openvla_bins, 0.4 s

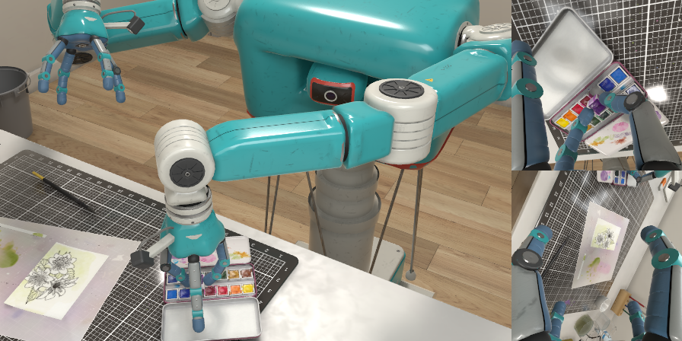R -277 -128 961, 5 100 -8, -68 -3 -73, 124, tips 0 -69 124, 68 0 123, 0 68 123, -68 0 123. L -83 153 845, 2 80 60, -99 7 -7, 13, tips 0 13 123, 87 0 116, 0 -14 123, -79 0 120. Camera 662, -1 -81 -59

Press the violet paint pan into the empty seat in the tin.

128 128 128 128 128 128 252 128 128 128 128 128 128 128 128 128 128 128 128 127 129 129 128 128 128 0 128 128 128 128 128 128 128 128 128 128 128 128
